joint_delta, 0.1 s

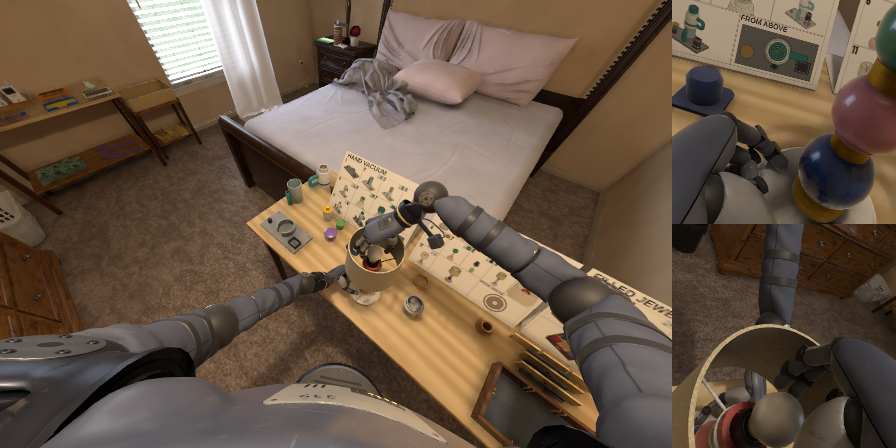R joints 53 30 -66 91 89 -72 -58, 467 -45 297, 1 0 -100, -29 96 -1, 54, tips 15 12 124, 24 81 125, 6 81 125, -10 40 66, -21 39 59. L joints 21 13 -56 46 136 -21 -54, 474 -12 39, -13 -77 -63, -98 18 0, 33, tips 18 -14 125, 16 -80 125, 6 -43 73, -9 -41 65, -22 -39 58. Torso joints 922. Base. Camera 123 12 856, 60 10 -79, 16 -99 0

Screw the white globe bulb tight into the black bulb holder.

R548425475379573352247499t500500500i500500500m500500500r500500500l500500500 L500497500493499499498505t498503500i498496500m500500500r500500500l500500500 B500500500
